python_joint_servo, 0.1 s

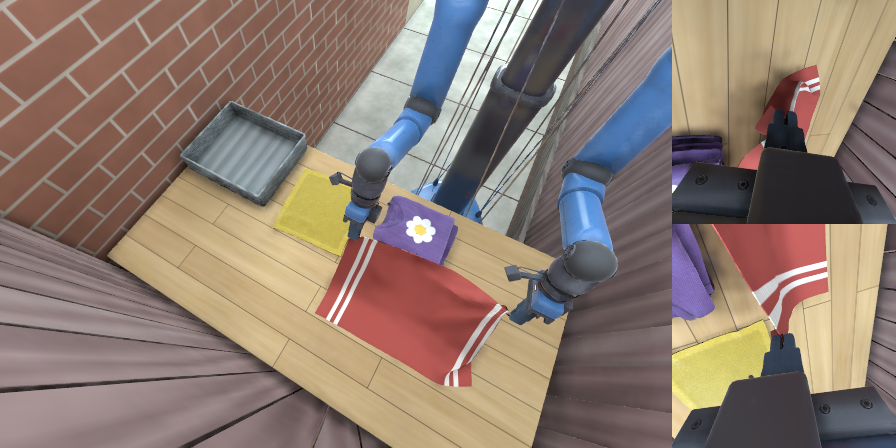R joints 1 7 110 1 -96 -91, 539 -220 214, 35 1 -94, 94 1 35, 2. L joints -1 7 110 0 -96 91, 537 212 215, 35 0 -94, 94 0 35, 2. Torso joints 807. Base. Camera 828 -82 977, -34 -23 -91, -50 86 -3
right.servo_j([0.018, 0.121, 1.913, 0.016, -1.677, -1.595])
right.gripper.move(0.002)
left.servo_j([-0.011, 0.116, 1.923, -0.005, -1.683, 1.584])
left.gripper.move(0.002)
torso.move(0.807)
base.move(0.000, 0.000, 0.000)

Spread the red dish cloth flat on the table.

right.servo_j([0.019, 0.123, 1.980, 0.017, -1.729, -1.595])
right.gripper.move(0.005)
left.servo_j([-0.012, 0.117, 1.991, -0.006, -1.733, 1.584])
left.gripper.move(0.003)
